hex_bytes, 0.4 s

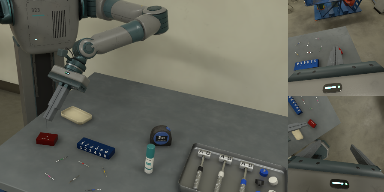R -490 411 831, 0 100 0, -87 0 -50, 128. L -266 588 896, -36 69 -63, -89 -5 45, 1. Camera 680, 4 48 88, 100 -7 0

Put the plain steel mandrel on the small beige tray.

8008008008008008000007A68167248745B7548FFE
